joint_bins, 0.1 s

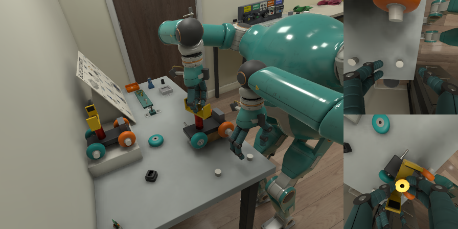R joints 122 42 -69 99 105 -97 -136, 437 -1 152, 0 0 -100, -75 -66 0, 19, tips 0 -17 144, 12 19 146, -12 19 146. L joints 97 66 -61 136 95 -97 91, 348 160 48, 0 7 -100, -100 1 0, 72, tips 0 45 145, 12 -44 147, -12 -44 146. Torso joints 413. Base. Camera 679 493 489, -24 -80 -54, -91 38 -16

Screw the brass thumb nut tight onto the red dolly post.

129 129 125 127 130 130 167 8 128 130 127 128 126 127 128 127 128 128 128 128 128 128 128 128 146 128 128 128 128 128 128 128 128 128 128 128 128 128
